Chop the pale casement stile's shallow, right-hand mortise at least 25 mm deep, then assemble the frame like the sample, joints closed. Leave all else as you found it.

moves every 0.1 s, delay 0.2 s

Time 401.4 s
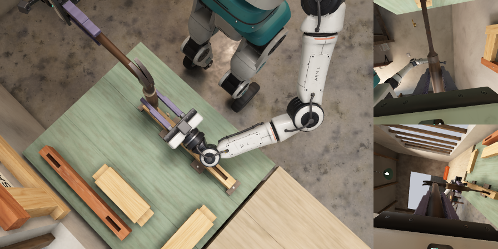C577 R444692347572498430500600497034e423686464 L471729321429482568431499427034e585718302

R512407496480499480500e499505491
R505451499488499488500e500505495
R497518501502500502500e501502502
R485597503520501520500e501497507
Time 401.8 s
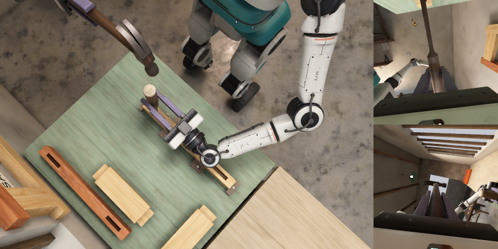C577 R449659346569469434520595476034e422686463 L471729321429482568431499427034e585719302

R479636507528500529500e500497502
R488578506515500514500e500502499
R501498500500500498500e500501500
R503452496500500497500e498486503
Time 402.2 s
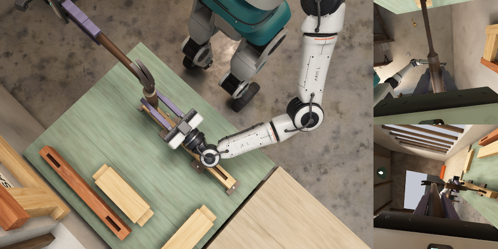C577 R443695348572502431496600499040e423686463 L471729321429482568431499427034e585718302

R500430495501500497500e496478500
R499443498499500497500e497482499
R499479500e499495499
Re500502499
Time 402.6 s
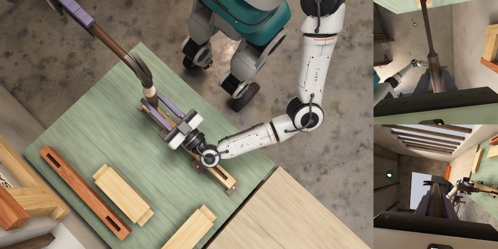C577 R444676346572499431500600499034e422681463 L471729320429482568431499427034e585719302

L500505500
R503491499494500495500
R513464497483500485500
R520443497473500476500 L501506500
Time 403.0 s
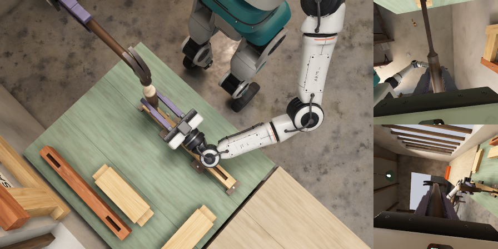C577 R443674347572500431500600500034e421679463 L471729321429482568431499427034e585718302

R511471500
R498524502502499502500
R486595503521500521500
R480635507528501528500
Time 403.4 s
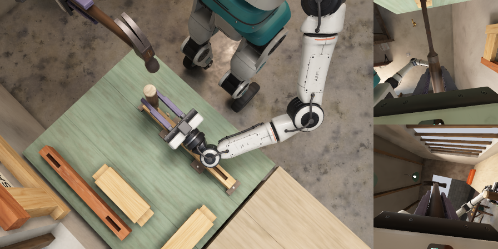C577 R449662346569471434519596477034e423687462 L471729321429482568431499427034e585719302

R488578506514501514500
R501501500500500498500
R507465496497500495500
R510446495493500492500
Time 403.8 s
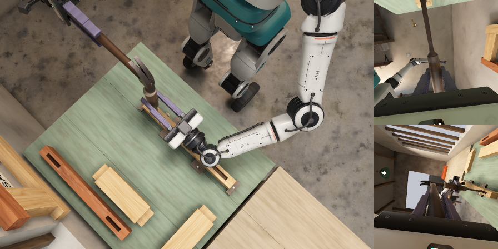C577 R444694348572498431499600496034e423688464 L471729321429482568431499427034e585718302

R512415496484500484500e498493498
R512407497480500479500e498498494
R505451499489500489500e499501495
R497518501503499503500e500500500
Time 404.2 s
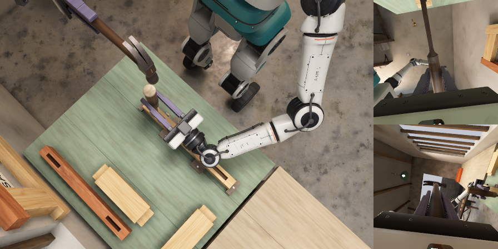C577 R449662346569471433519596478034e423686463 L471729321429482568431499427034e585719302

R485596503519500520500e501497506 L500505500
R479636507527501528500e500499502 L500506500
R488579505515500514500e500502499
R501496500500500498500e500501500
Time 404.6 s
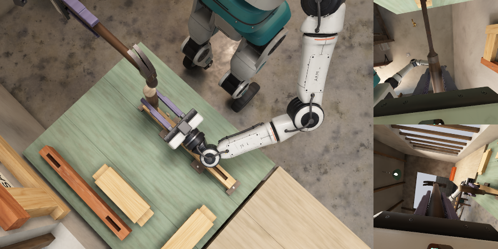C577 R444693347572505431494600500035e422684464 L471730321428484568432500427035e586719302

R503451496502500499500e497483501 L500501499
R500425496501500498500e495475498 L501503500
R499443498499500497500e497484498
R499480500e499496499 L500504500
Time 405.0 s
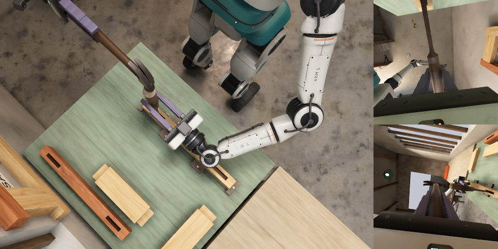C577 R444683347572499431500600499034e422684463 L471730320428483568431500427034e585719302

Re500502499 L499505500
hold
hold
R511467497482500484500
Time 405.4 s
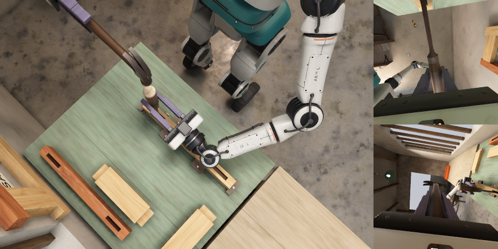C577 R443674347572501431500600501034e421679463 L471730320428483568431500427034e585719302

R518445497470501474500
R510473500
R497526501502500502500
R487594503520500521500
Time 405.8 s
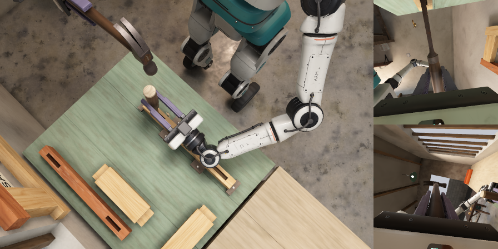C577 R448661346568467435522594475034e423686462 L471730320429482568431499427034e585719303

R482635506528500528500
R489578505515500513500
R501501501500500498500
R507465497497501495500
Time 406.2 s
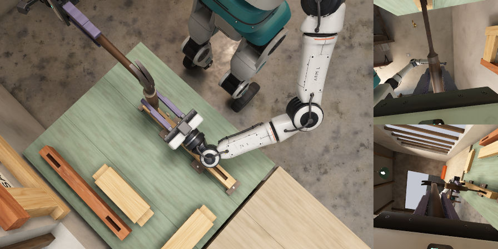C577 R443697347572501431496600498039e423687463 L471730321428483568431499427035e585719303

R509445496493500492500
R511414496485499486500e498492499
R511407496481500481500e498498494
R505450499489500489500e499501495
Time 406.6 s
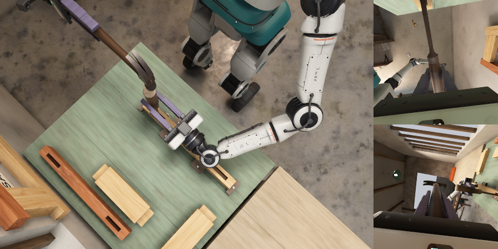C577 R446680346571486431508599489034e423688464 L471730320429482568431499427034e585719303

R497518501503499503500e501501502
R486597502519500520500
R481636506527501528500
R489579506515500514500
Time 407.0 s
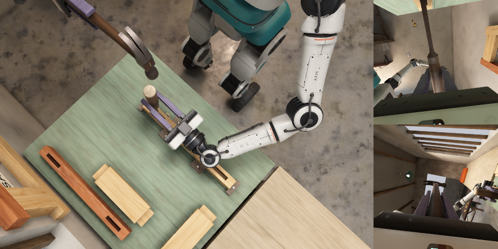C577 R447672346571482432510598485034e423686463 L471730320429482568431499427034e585719303

R501499501501500498500
R502452495501501497500
R500429495503500498500e494471500
R500441498e495476498
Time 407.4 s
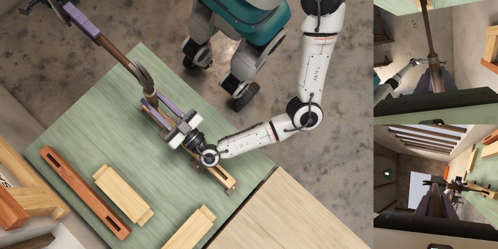C577 R443690347572499430500600499034e423686463 L471730320429482568431500427034e585719303

R500478499e499494499 L501504500
R498496499498500498500
L500505500
R501496500496500496500
